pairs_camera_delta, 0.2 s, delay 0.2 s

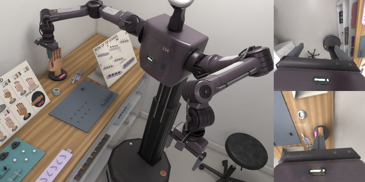R -566 -225 1651, -15 73 66, -87 -41 26, 1. L 158 229 898, -15 73 66, -71 -55 44, 110. Base. Camera 2064, 15 -73 -66

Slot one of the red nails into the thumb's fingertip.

R: position x=-1 y=+6 z=+5 grip=-1 | L: position x=+0 y=+0 z=+0 rotation rx=+0.0 ry=-0.1 rz=+0.1 | base forward=+0 left=+0 turn_left=+0.0
